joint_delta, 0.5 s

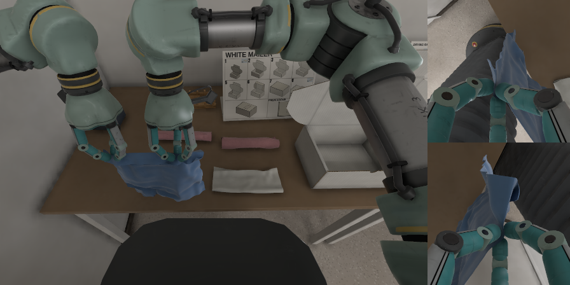R joints 105 2 -89 97 151 -108 -50, 355 85 285, -20 0 -98, -98 1 20, 6, tips 0 -6 145, 10 8 147, -11 8 147. L joints 102 51 -85 122 -110 127 30, 355 229 285, -21 0 -98, 98 -1 -21, 5, tips 0 5 144, 11 -8 147, -11 -8 147. Torso joints 394. Base. Head 0 50. Camera 103 2 624, 64 0 -77, 0 -100 0

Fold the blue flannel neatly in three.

R440498499550484533531494t500505497i500498499m500498499 L436518508563523473558495t500496498i499502499m501502499 B500500500
